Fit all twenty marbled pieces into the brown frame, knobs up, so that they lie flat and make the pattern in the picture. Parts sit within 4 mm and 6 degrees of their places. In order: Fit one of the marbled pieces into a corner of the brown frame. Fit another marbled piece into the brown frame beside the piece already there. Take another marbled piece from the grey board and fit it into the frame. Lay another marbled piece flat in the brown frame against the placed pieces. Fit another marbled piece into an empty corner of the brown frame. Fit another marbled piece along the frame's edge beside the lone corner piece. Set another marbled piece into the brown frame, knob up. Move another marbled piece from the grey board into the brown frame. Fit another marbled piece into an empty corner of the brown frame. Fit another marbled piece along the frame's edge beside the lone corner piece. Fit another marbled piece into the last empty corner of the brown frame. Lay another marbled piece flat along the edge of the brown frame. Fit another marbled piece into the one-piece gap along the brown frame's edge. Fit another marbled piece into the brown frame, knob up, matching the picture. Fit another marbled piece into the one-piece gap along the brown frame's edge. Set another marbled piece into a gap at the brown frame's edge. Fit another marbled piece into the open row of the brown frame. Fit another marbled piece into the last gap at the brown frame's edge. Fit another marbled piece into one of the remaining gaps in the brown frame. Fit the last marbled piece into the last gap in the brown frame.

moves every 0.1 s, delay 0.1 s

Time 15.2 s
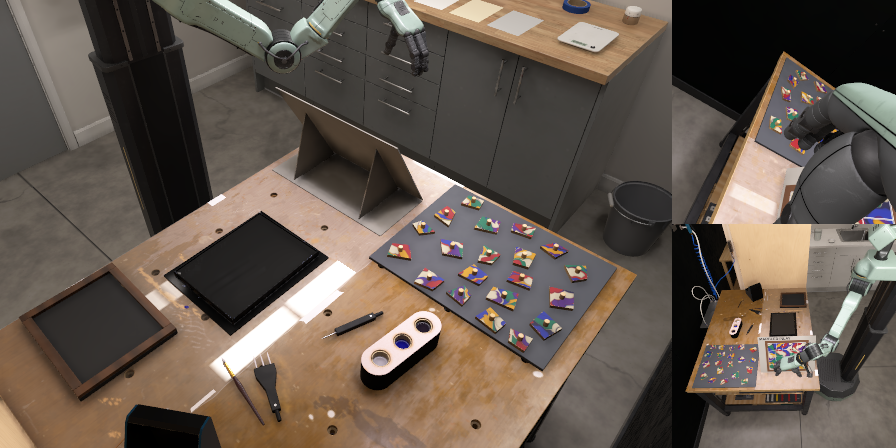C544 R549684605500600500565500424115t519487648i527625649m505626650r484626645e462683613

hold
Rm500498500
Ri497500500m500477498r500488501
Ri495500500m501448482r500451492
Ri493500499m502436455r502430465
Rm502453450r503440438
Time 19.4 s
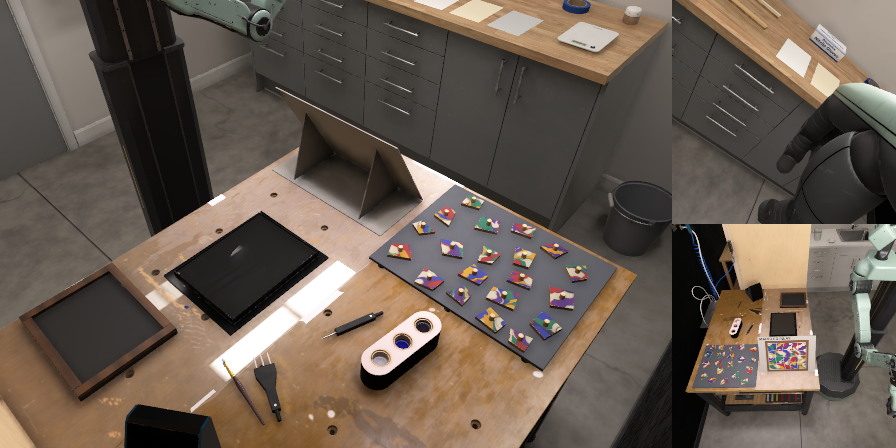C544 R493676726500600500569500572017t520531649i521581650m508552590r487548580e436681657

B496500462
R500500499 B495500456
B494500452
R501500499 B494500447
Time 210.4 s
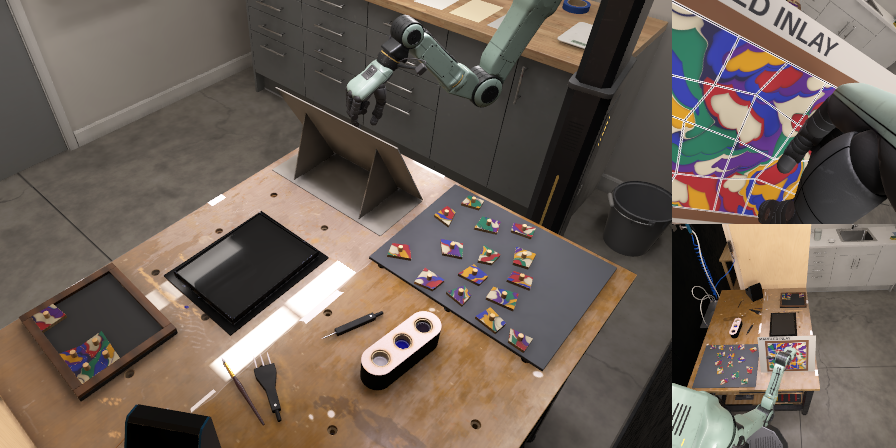C544 R524716570499600500411499455017t520531649i520582651m508552590r487548580e612712613

hold
hold
R498501502
hold
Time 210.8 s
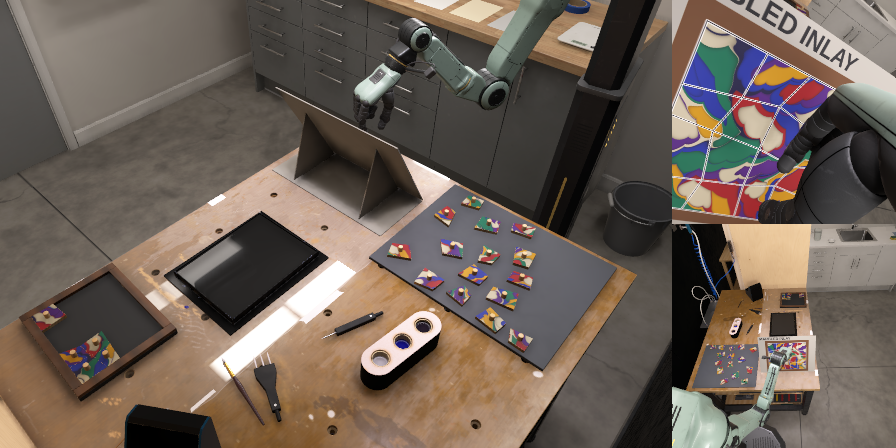C544 R525716568500600500411499454017t520531649i520582651m508552590r487548580e613712612

hold
hold
R500500500
hold
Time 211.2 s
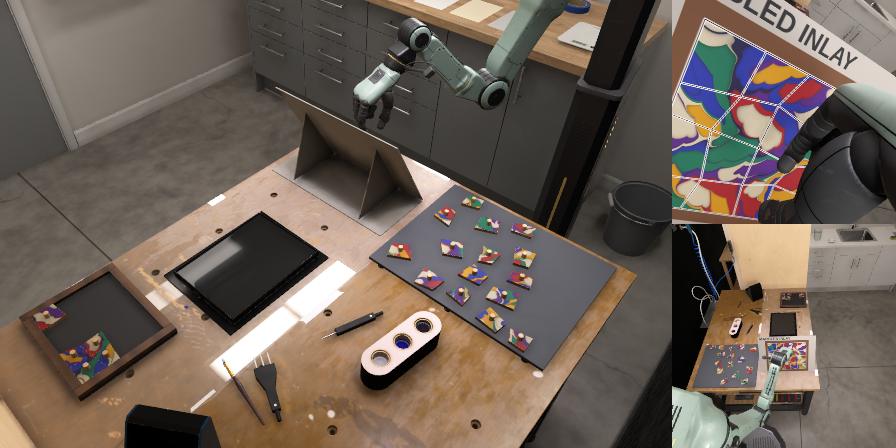C544 R525716568499600500411499454017t520531649i520582651m508552590r487548580e613712612

hold
hold
R505489494 B500500500
R510479485500499500500
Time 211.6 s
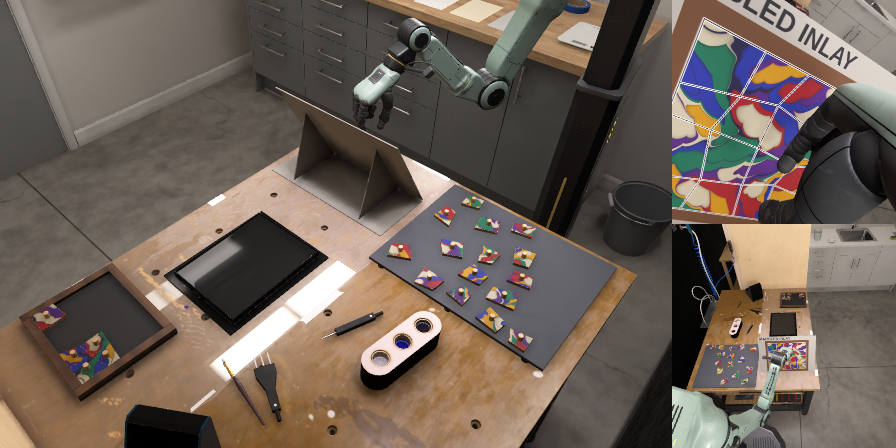C544 R526716568500600500411500454017t520531649i520582651m508552590r487548580e612712611

R520478471500498500500
R530480458500497500500
R537485453501496500500
R541490454501496499500
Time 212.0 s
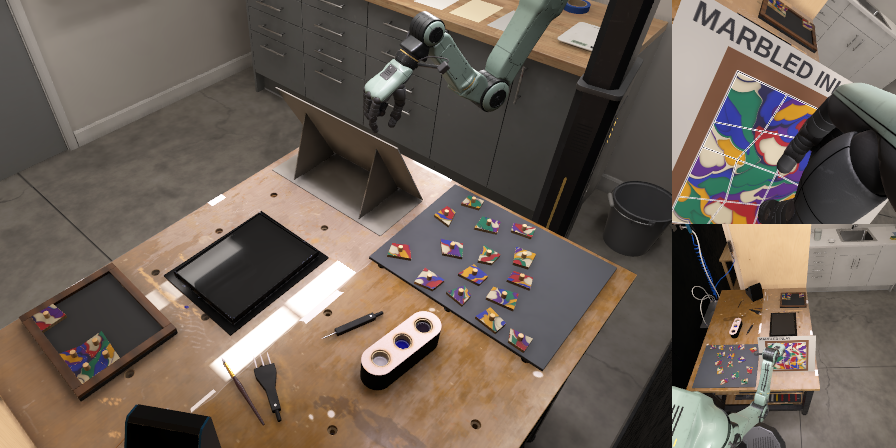C544 R536706553499600500413499451017t520531649i520582651m508552590r487548580e613710602

R543494456500496499500
R544496459499496499500
R547498461499496499500
R549499463500496500500
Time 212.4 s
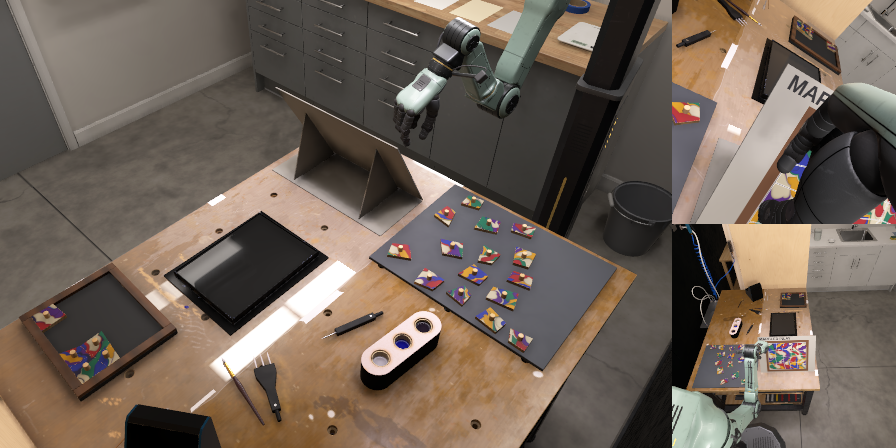C544 R556704534499600500416500446017t520531649i520582651m508552590r487548580e621711594

R551500466500496500500
R553501469500496499500
R554501472500496499500
R555503474500496499500
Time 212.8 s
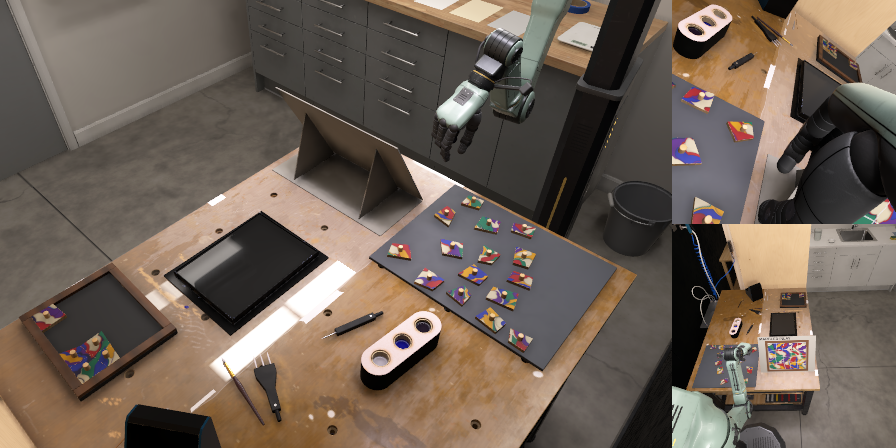C544 R579704519499600500419500441017t520531649i520582651m508552590r487548580e631711589

R556509478500496499500
R556516481500496499500
R553525485499496499500
R549533488499496499500
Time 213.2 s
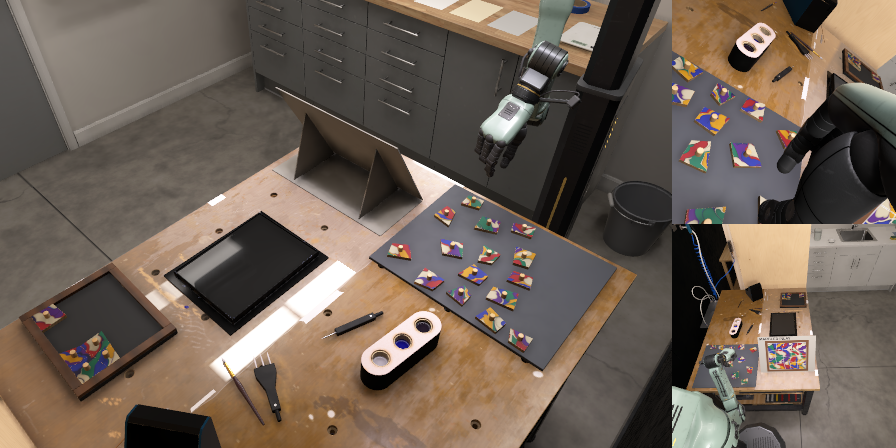C544 R604709509499600500423500436017t520531649i520582651m508552590r487548580e643714591

R541542492500497499500
R533548495500498499500
R522550497
R512546499499499500500
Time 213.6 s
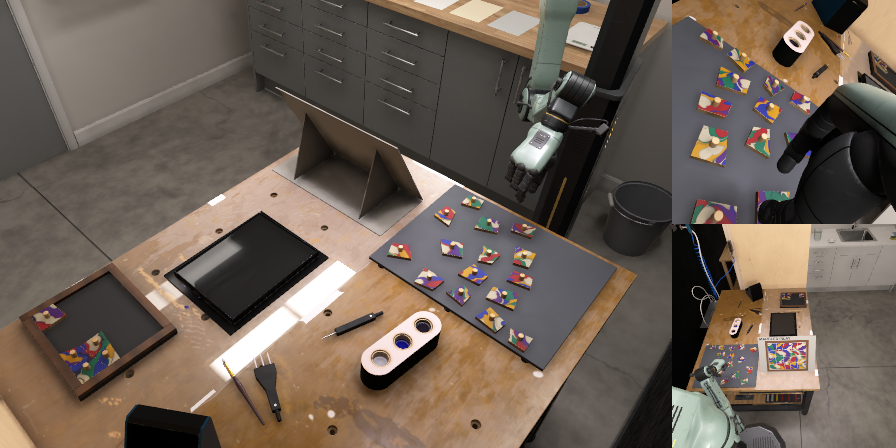C544 R622729506500600501426500433017t520531649i520582651m508552590r487548580e650718602

R505537500
R501527500
R499514501
R499504500
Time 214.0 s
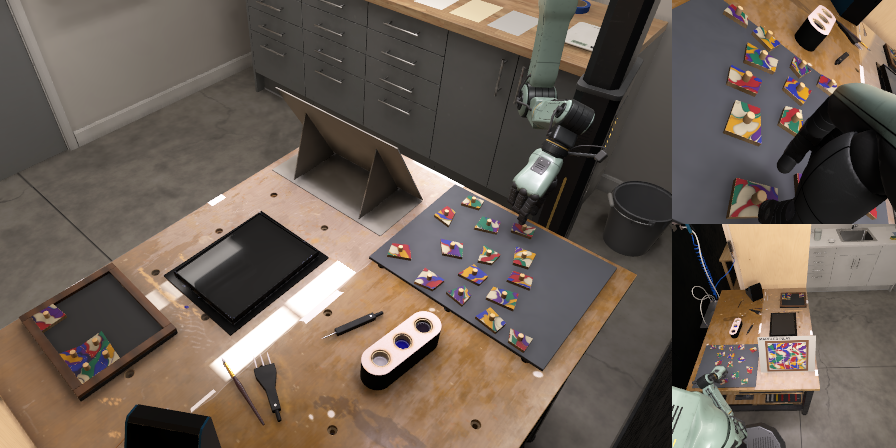C544 R624743506500600501426500433017t520531649i520582651m508552590r487548580e651720608

hold
hold
R499505501t500501500i500496500
R499512501t500505500i501493500
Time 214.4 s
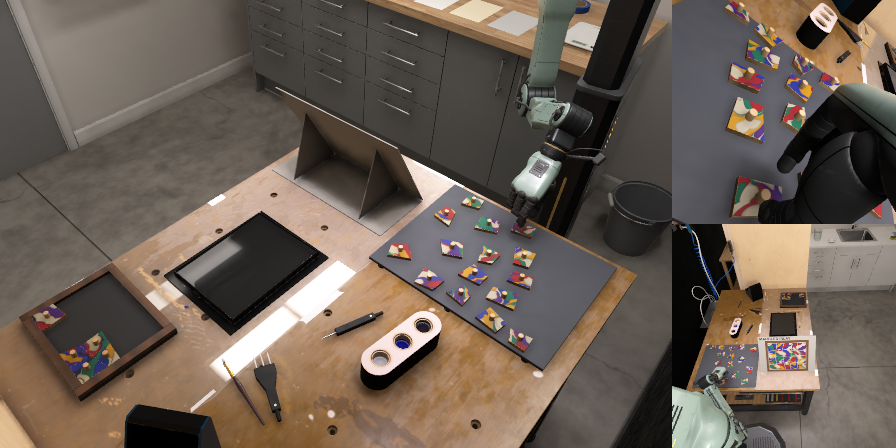C544 R623745506500600500426500433017t520531649i520581651m508552590r487548580e651720609

R500513501i501493500
R500511500t500504500i501493500
R500508500t500504500i501493500
R500504500t500504500i501493500
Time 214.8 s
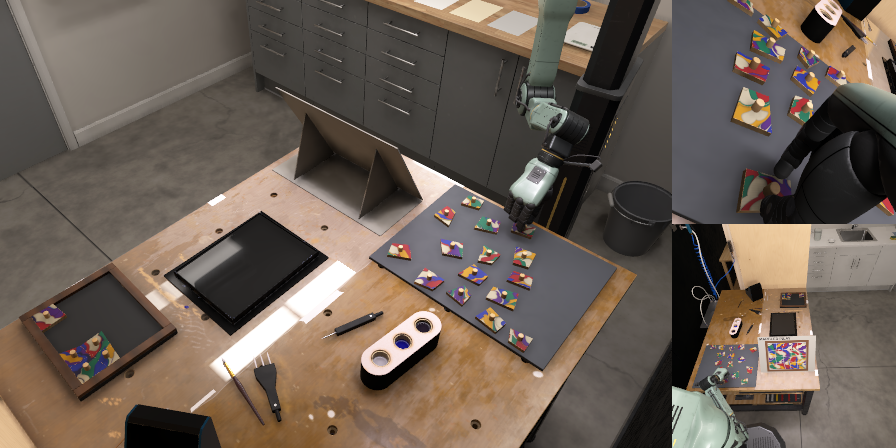C544 R623750506500600500426500433007t520536649i521572651m508552590r487548580e651720611

R500502500t500504500i501493500
Rt500504500i501493500
Rt499502500i500496500
Rt500502499i500497498m500500499r500500499
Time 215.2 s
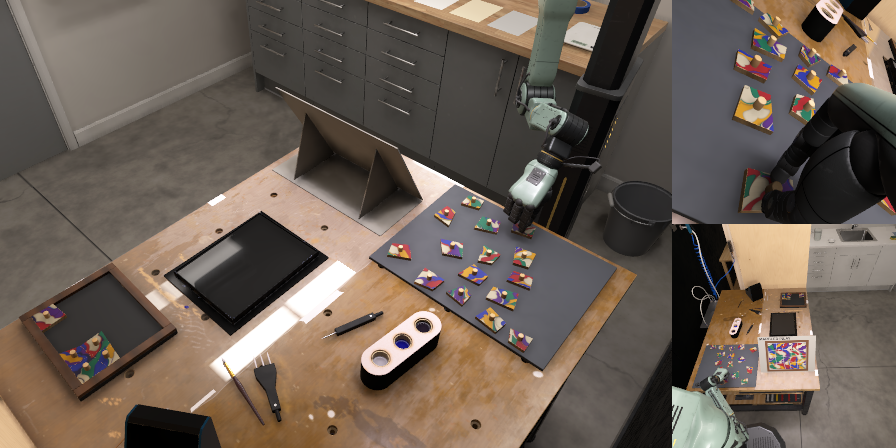C544 R623750506500600500426500433001t520539649i522567652m508552590r487548580e651720611

Rt500501499m500500498r500500498
R500499500m500500497
R500494500r500500498
R500488500
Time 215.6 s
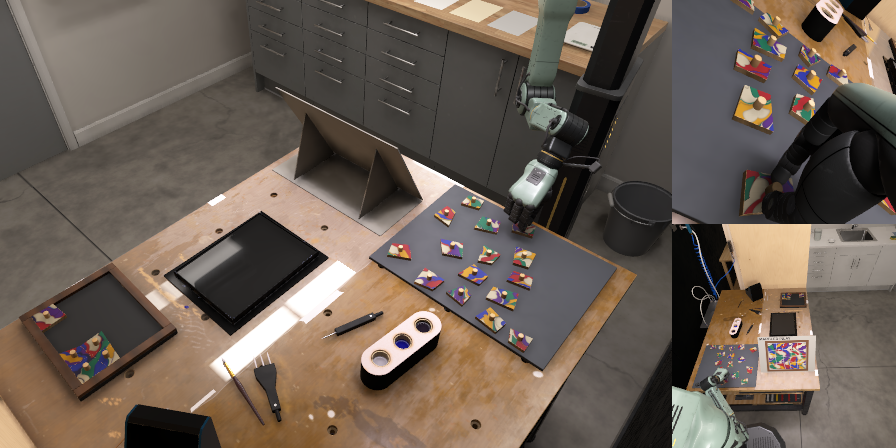C544 R623749506500600500426500433002t519538648i522566650m508552587r487548578e651720610

R500481500
R500477500
R500485500
hold
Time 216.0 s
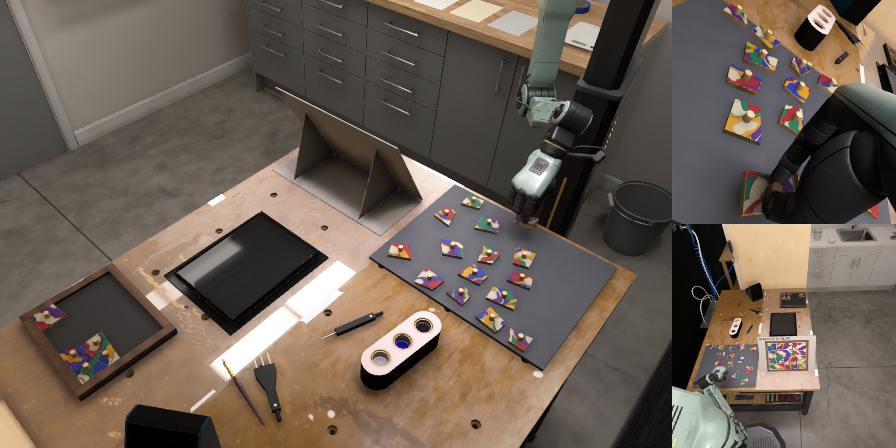C544 R623741506500600500426500433002t519538648i522566650m508552587r487548577e651720608

hold
R498492500
R494483501500501500500
R484478503500503500500
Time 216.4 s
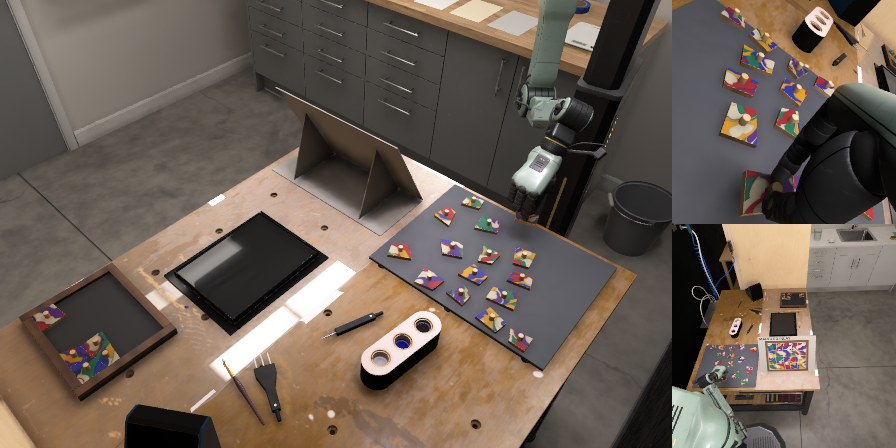C544 R622738506500600500426500433002t519538648i522566650m508552587r487548577e650719606

R474477506500505500500
R461477510500507500500
R452479513501508500500
R448483517501509500500
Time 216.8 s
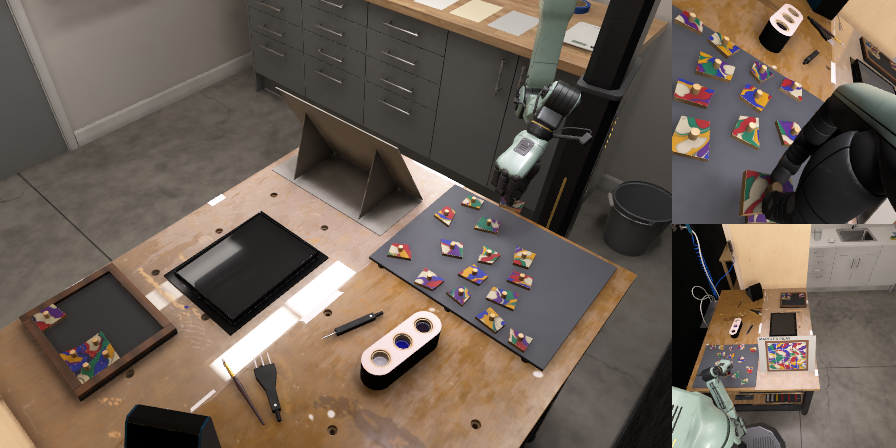C544 R606728510500600500419500441002t519538648i522566650m508552587r487548577e646718601

R446486520500510500500
R447489524500510500500
R448491527501510501500
R449493529501510501500
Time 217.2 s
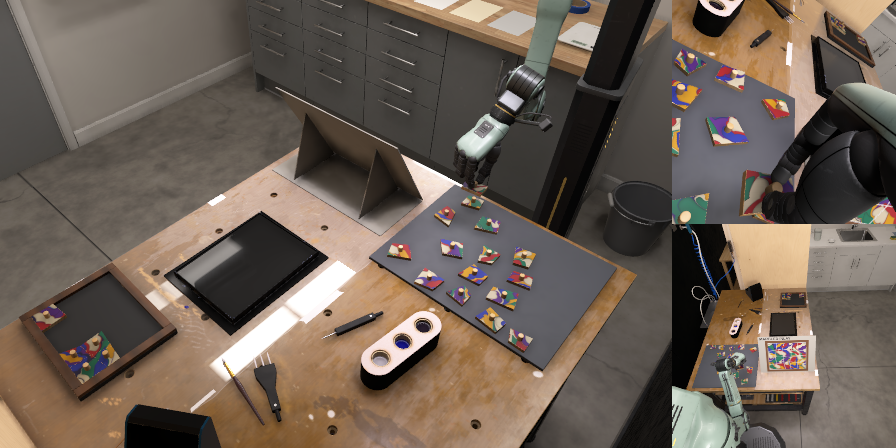C544 R582722521501600500411501454002t519538648i522566650m508552587r487548577e638717600

R451496532500510501500
R453498535500510501500
R454499537501510501500
R456499539501510501500
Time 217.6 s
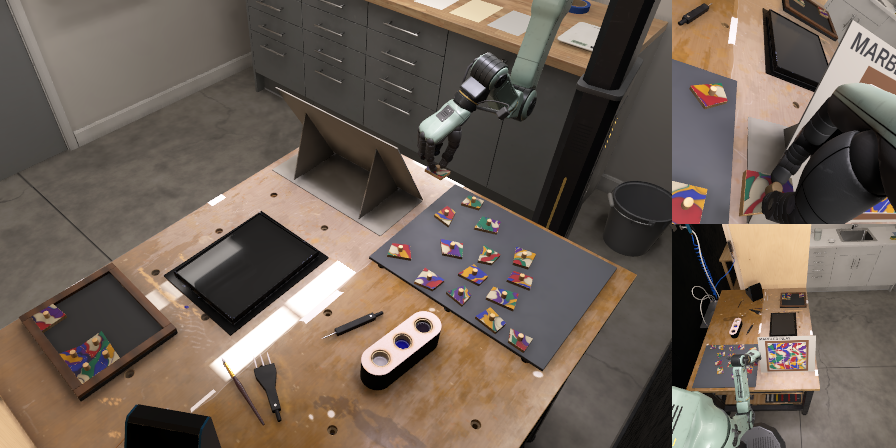C544 R560721536501600500405501468002t519538648i522566650m508552587r487548577e631716602

R458500541500510501500
R460500543500510501500
R464500543501509501500
R472500536501508501500
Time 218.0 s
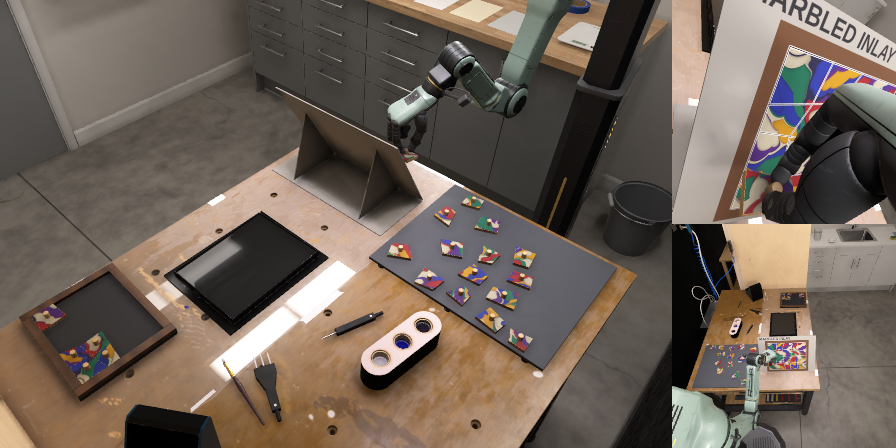C544 R543721555501600500402501482002t519538648i522566650m508552587r487548577e625716607

R481501527501506501500
R491501514
hold
hold
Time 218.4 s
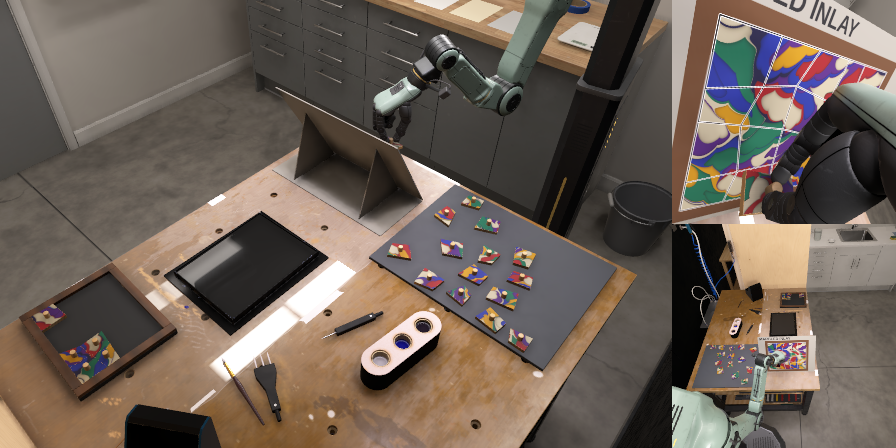C544 R537721562500600500401500487002t519538648i522566650m508552587r487548577e624716609

hold
R500500500
hold
B502500499
B509500495
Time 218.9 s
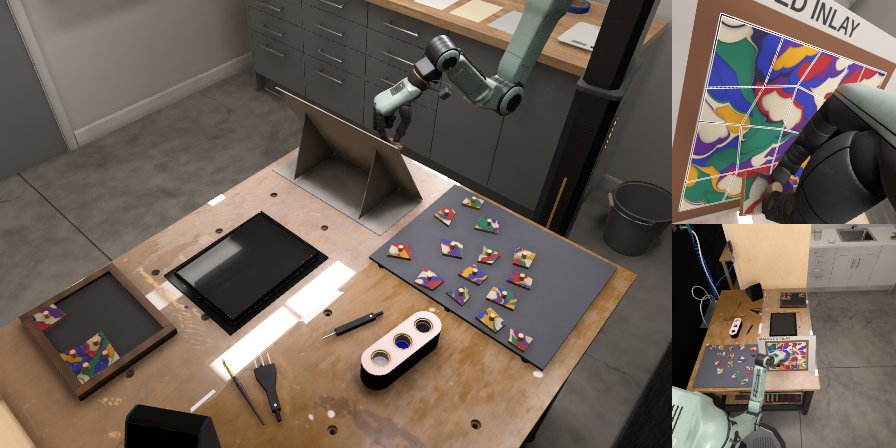C544 R537721562500600500401500487002t519538648i522566650m508552587r487548577e624716609

B518500489
B527500483
B536499479
R498500502 B543499474
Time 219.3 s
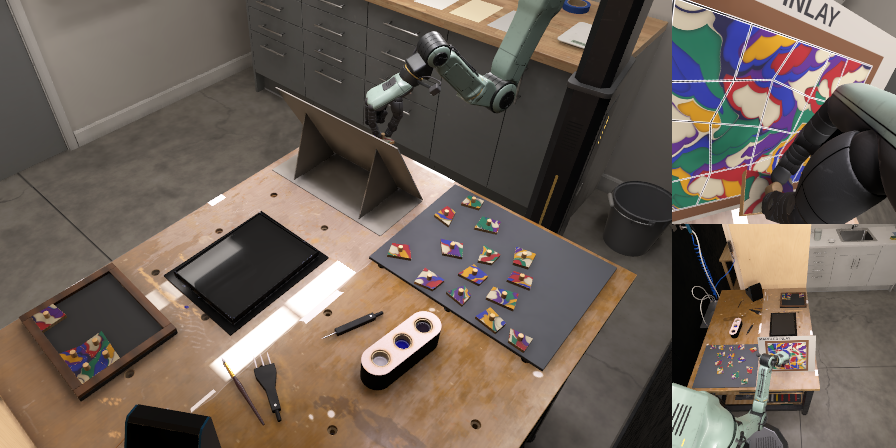C544 R528721573500600501400500491002t519538648i522566650m508552587r487548577e614716618

B548499472
B553499468
R500500501 B557498465
B559498464
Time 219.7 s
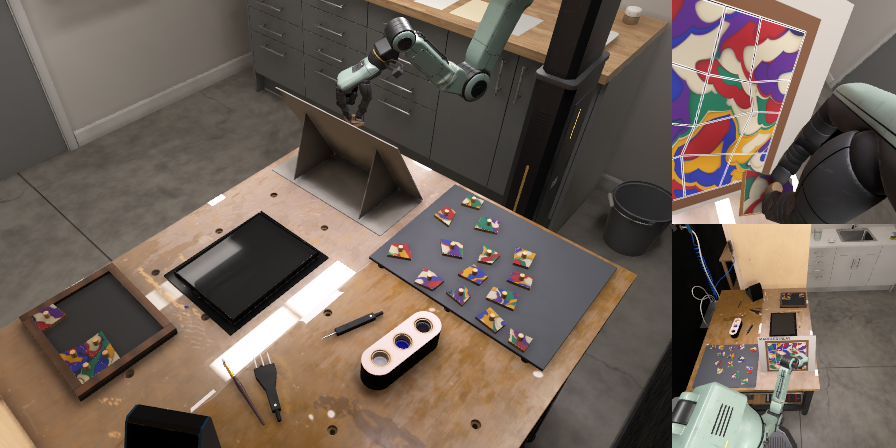C544 R506721600500600501400500501002t519538648i522566650m508552587r487548577e596716638

B558498466
B556498466
B554498467
B549499471
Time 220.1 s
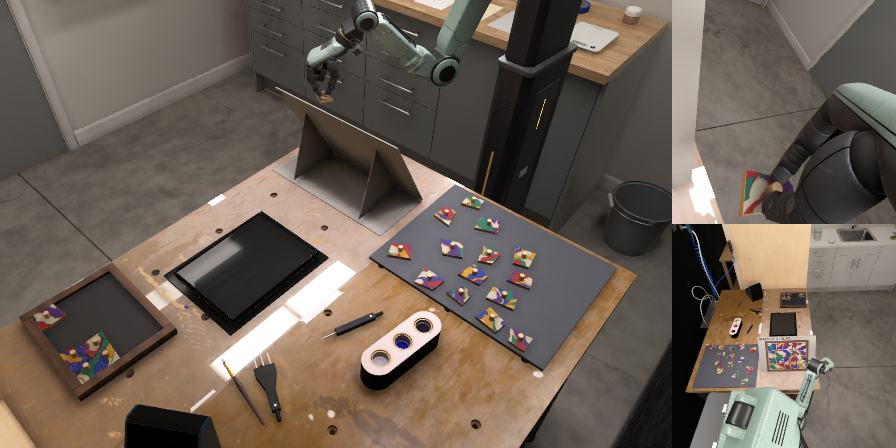C544 R485721635500600500401500512002t519538648i522566650m508552587r487548577e578716661

B543499475
B536499478
B528499483
R502499497 B519500489
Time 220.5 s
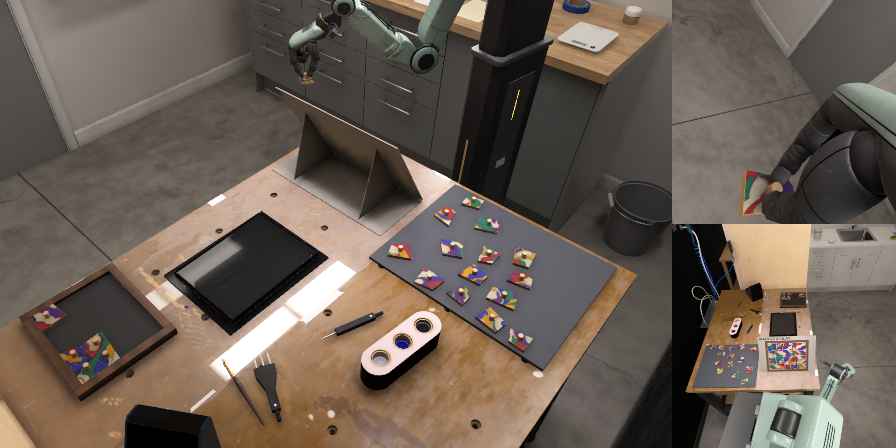C544 R472721660500600500402500519002t519538648i522566650m508552587r487548577e568716677

B509500495
R501499498 B503500499
B503500502
B505500505
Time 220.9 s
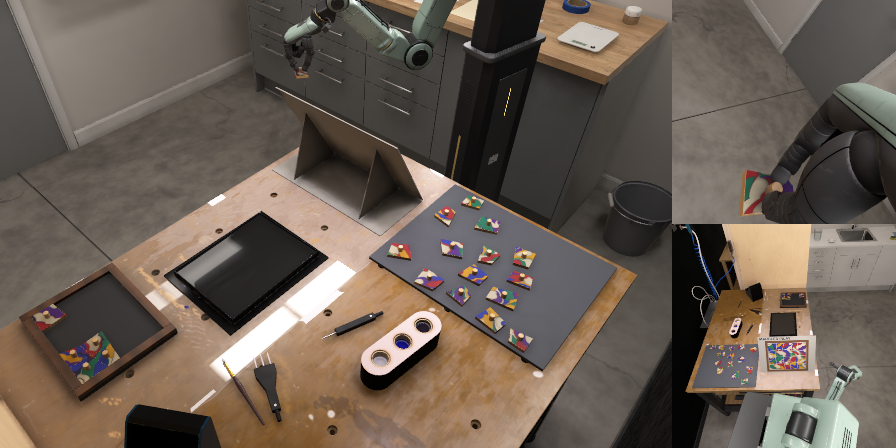C544 R470721664500600500402500520002t519538648i522566650m508552587r487548577e566716680

B508500508
B512500511
B516500514
B518500518
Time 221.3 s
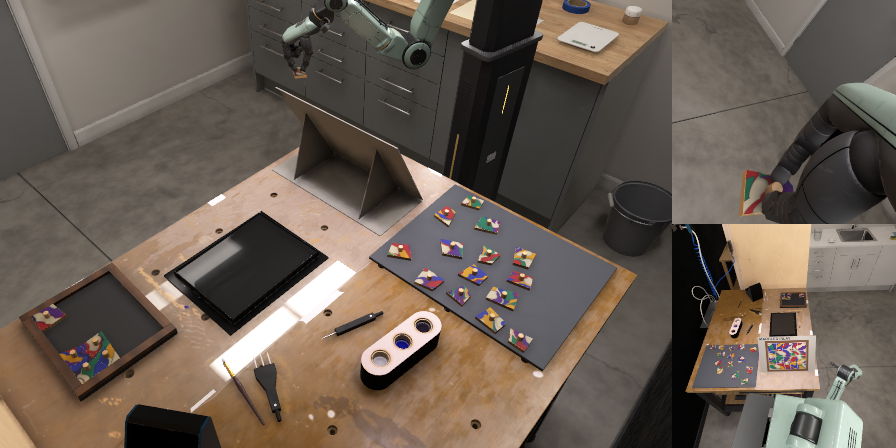C544 R468721664500600500402500518002t519538648i522566650m508552587r487548577e563716682

B520500521
R500500500 B523500523
B527500526
B529501529
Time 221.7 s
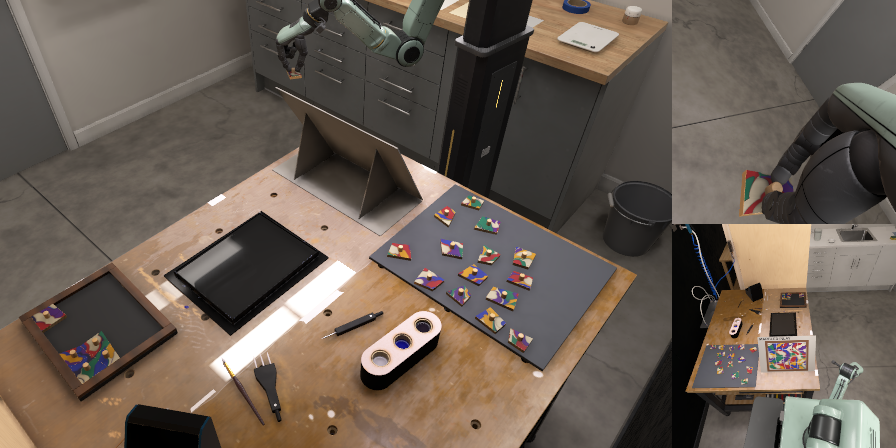C544 R463721662500600500401500512002t519538648i522566650m508552587r487548577e556716687

B532501532
B535501532
B537501534
B539501537
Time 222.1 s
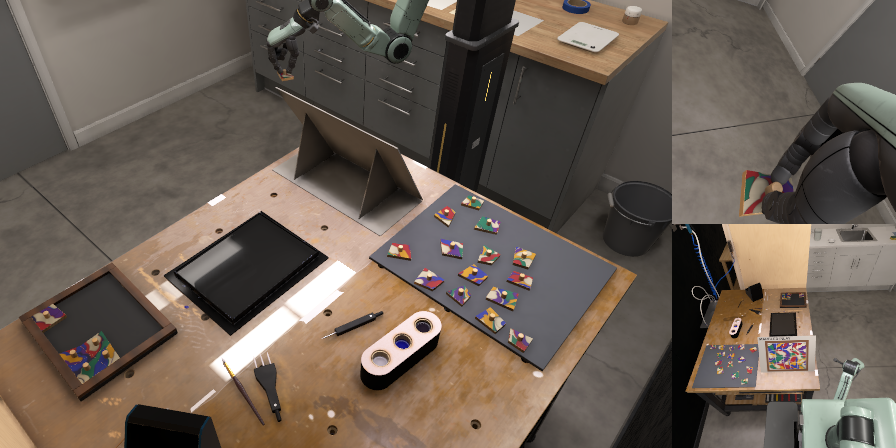C544 R455721659500600500400500502002t519538648i522566650m508552587r487548577e545716693

B542501540
R500500499 B544502543
B546502545
B549502545
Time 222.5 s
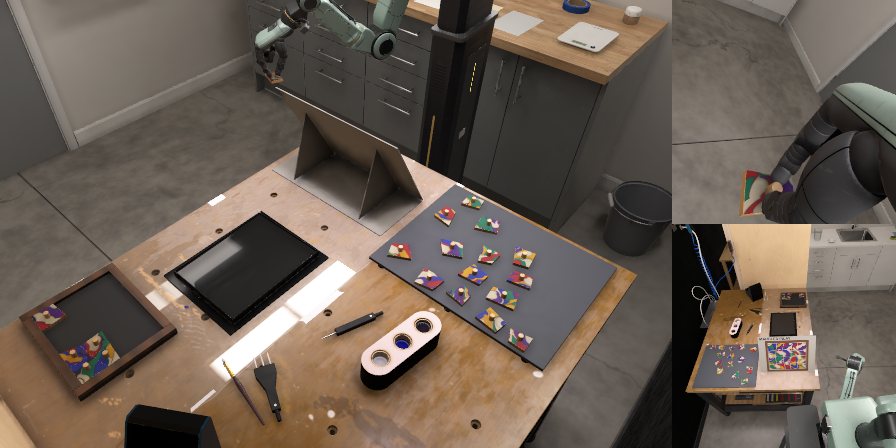C544 R446721654500600500401500489002t519538648i522566650m508552587r487548577e531716699

B551502547
B552503549
B554503551
B556503551
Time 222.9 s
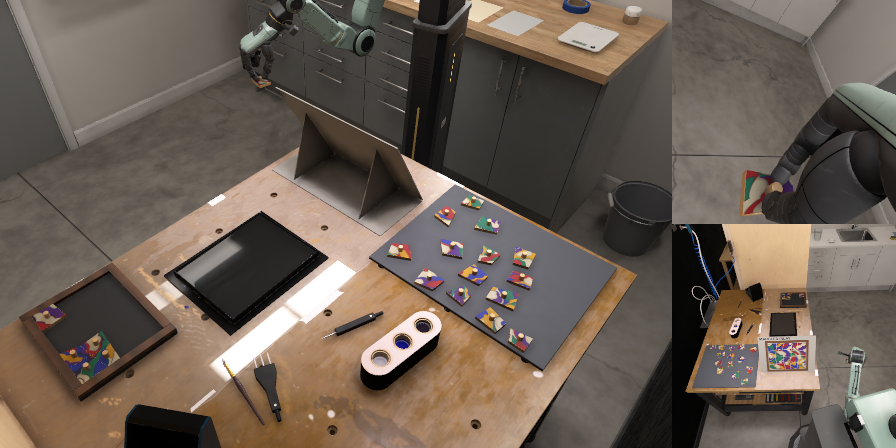C544 R435721646500600500403500474002t519538648i522566650m508552587r487548577e512716704

B557503553
B559503555
B561503556
B562504557
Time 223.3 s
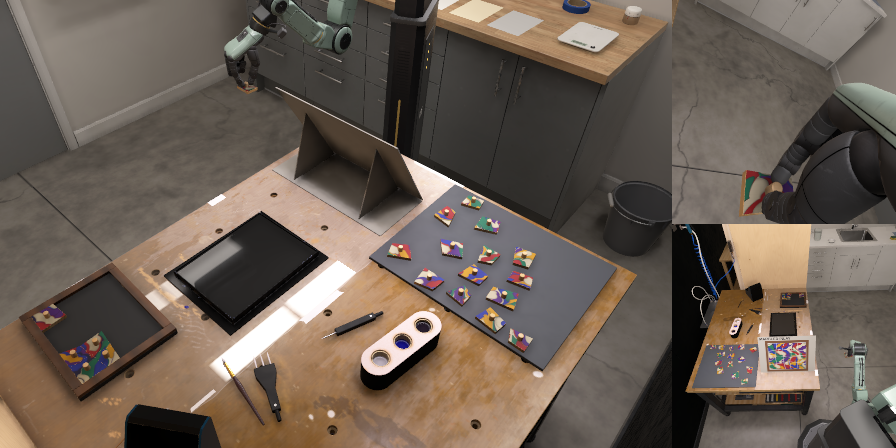C544 R425721637500600500409500458002t519538648i522566650m508552587r487548577e491716707

B562504559
B563504558
B564504558
B565504559
